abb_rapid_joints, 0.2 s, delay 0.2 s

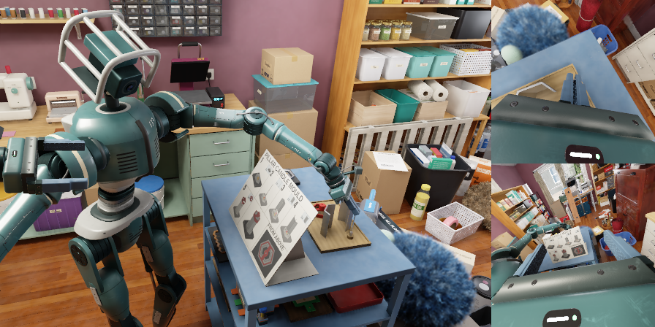R joints 23 65 48 115 -55 87 3, 312 -343 555, 60 78 -17, 76 -62 -17, 110. L joints 88 36 -115 43 -84 32 19, 729 412 133, 64 7 -77, 11 -99 0, 3. Torso joints 488. Base. Camera 895 -743 927, -41 77 -49, 87 49 4
T_ROB_R: MoveAbsJ [23.1,64.9,48.4,115.1,-55.1,86.7,2.5], vmax, fine, tool0;
T_ROB_R: g_MoveTo 110.0;
T_ROB_L: MoveAbsJ [87.7,36.2,-115.0,42.9,-83.7,32.2,18.6], vmax, fine, tool0;
T_ROB_L: g_MoveTo 2.9;
Set_torso [488.5];
Set_base [0.0,0.0,0.0];

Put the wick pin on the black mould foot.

T_ROB_L: MoveAbsJ [90.8,37.4,-115.1,45.3,-84.5,34.6,19.4], vmax, fine, tool0;
T_ROB_L: g_MoveTo 0.0;
